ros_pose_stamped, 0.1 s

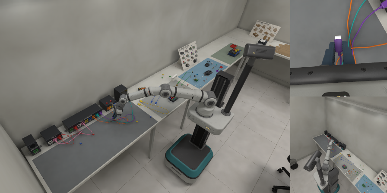R 656 -590 104, 37 -20 -91, -47 -88 1, 15. Base. Camera 1364 378 1419, -57 -49 -66, -68 73 6
pose: {position: {x: 0.6556, y: -0.5896, z: 0.1037}, orientation: {x: 0.947, y: -0.238, z: 0.208, w: 0.055}}
gripper: {position: 0.0147}
base: {forward: 0.0000, left: 0.0000, turn_left: 0.000}

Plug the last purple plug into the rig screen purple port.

pose: {position: {x: 0.6246, y: -0.6325, z: 0.1193}, orientation: {x: 0.906, y: -0.363, z: 0.200, w: 0.088}}
gripper: {position: 0.0000}
base: {forward: -0.0001, left: 0.0001, turn_left: -0.001}
